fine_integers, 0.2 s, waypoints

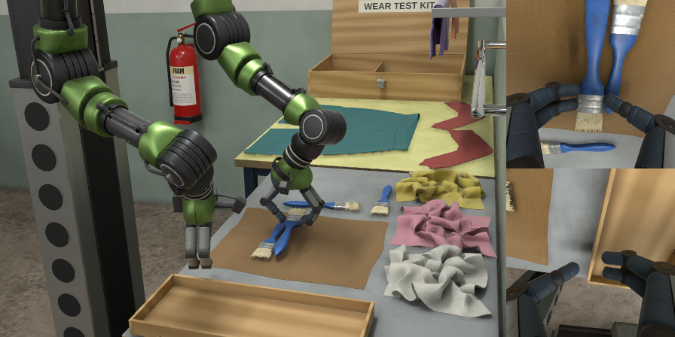R 303 -250 862, 0 0 -100, 27 -96 0, 28, tips 0 -23 129, 12 22 131, -12 22 131. L 398 18 826, 0 0 -100, -100 3 0, 29, tips 0 25 129, 12 -21 130, -12 -23 131. Base. Camera 749 -1179 1405, -32 88 -34, 94 33 -5
30344,-24968,86169,-31121,-4217,-48,2790,0,-2297,12925,1151,2189,13067,-1152,2218,13077,39778,1792,82605,-21899,22464,-26,2939,0,2460,12919,1151,-2101,12996,-1152,-2276,13051,0,0,0

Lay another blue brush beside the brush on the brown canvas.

30347,-24948,86177,-31127,-4219,-47,2807,0,-2259,12912,1151,2199,13059,-1151,2228,13069,39668,1743,81947,-21895,22465,-35,1430,0,2217,12846,1152,-1994,12988,-1151,-1967,12913,20,-11,0
